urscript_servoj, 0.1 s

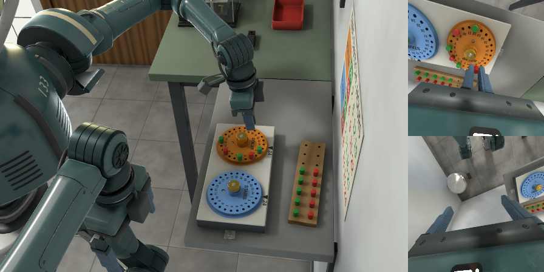R joints 102 34 -79 119 -73 100 -92, 344 -92 247, 0 0 -100, 0 100 0, 110. L joints 76 77 -81 118 -101 83 -128, 403 350 97, 12 3 -99, -19 98 0, 11. Torso joints 413. Base. Camera 653 -405 885, -31 62 -72, 93 36 -9
servoj([1.7743, 0.5901, -1.3813, 2.0747, -1.2716, 1.7483, -1.6139]) # right
rq_move(0) # right
servoj([1.3219, 1.3398, -1.4107, 2.0578, -1.7613, 1.4492, -2.2281]) # left
rq_move(230) # left
set_torso([0.413])
set_base([0.000, 0.000, 0.0000])

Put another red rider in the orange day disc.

servoj([1.7745, 0.5898, -1.3817, 2.0744, -1.2724, 1.7486, -1.6140]) # right
servoj([1.2804, 1.4550, -1.4175, 2.1850, -1.7730, 1.4102, -2.2075]) # left
rq_move(239) # left
